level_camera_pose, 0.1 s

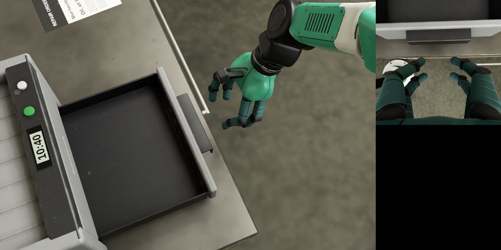R 73 779 386, -39 91 -16, -38 0 93, 50, tips 18 -33 147, 18 33 146, -18 33 146, -18 -32 146. Camera 1653, -1 91 41, 100 1 0
R518695347461591484462500593050t500500500i500500500m500500500r500500500

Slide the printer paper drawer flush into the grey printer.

R515698346461591484462500593050
